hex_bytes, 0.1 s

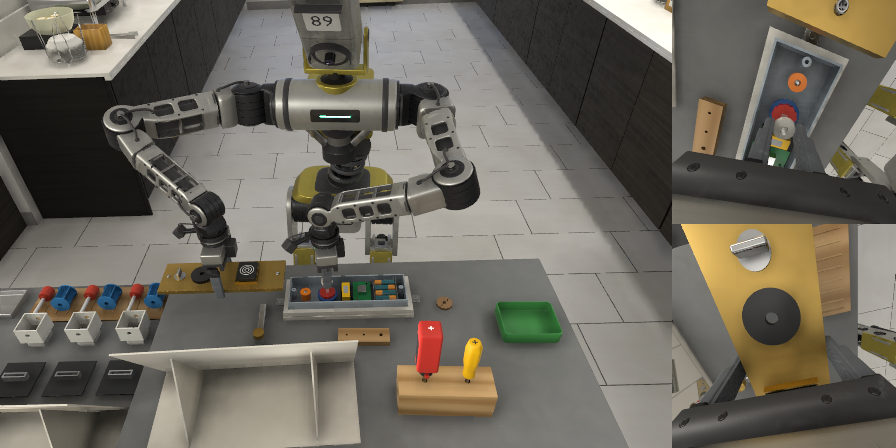R -302 853 871, 0 100 0, 0 0 100, 97. L -51 866 873, 0 100 0, -12 0 99, 26. Base. Camera 948, -2 62 78, 100 3 0

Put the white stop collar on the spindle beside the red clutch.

800800800800800800362800800880800800800FF5800800800
